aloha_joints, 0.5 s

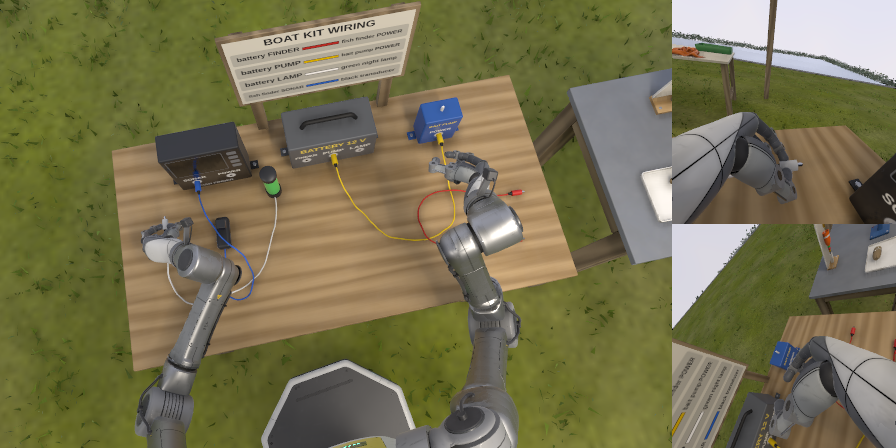R joints 20 31 12 135 22 -106 124, 597 -416 305, 80 45 -40, 22 -84 -50, 16, tips 16 28 122, 17 74 124, 7 47 80, -11 43 71. L joints 30 17 -36 87 -20 -90 137, 734 228 47, 67 -11 -74, -11 -99 4, 1, tips 18 -38 121, 21 -62 123, 7 -48 68, -11 -46 60. Torso joints 796. Base. Camera 288 -77 1257, 25 -9 -97, -33 -94 0
[0.516, 0.302, -0.622, 1.516, -0.348, -1.566, 2.387, 0.01, 0.018, -0.038, 0.121, 0.021, -0.062, 0.123, 0.007, -0.048, 0.068, -0.011, -0.046, 0.060, 0.349, 0.546, 0.218, 2.358, 0.383, -1.845, 2.161, 0.16, 0.016, 0.028, 0.122, 0.017, 0.074, 0.124, 0.007, 0.047, 0.080, -0.011, 0.043, 0.071, 0.796, 0.000, 0.000, 0.000]

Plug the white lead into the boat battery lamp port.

[0.301, 0.339, -0.613, 1.911, -0.410, -1.680, 2.409, 0.00, 0.021, -0.065, 0.108, 0.025, -0.036, 0.105, 0.007, -0.048, 0.068, -0.011, -0.047, 0.060, 0.349, 0.545, 0.215, 2.353, 0.380, -1.843, 2.161, 0.16, 0.016, 0.028, 0.122, 0.018, 0.074, 0.123, 0.006, 0.047, 0.080, -0.011, 0.043, 0.071, 0.796, 0.000, 0.000, 0.000]
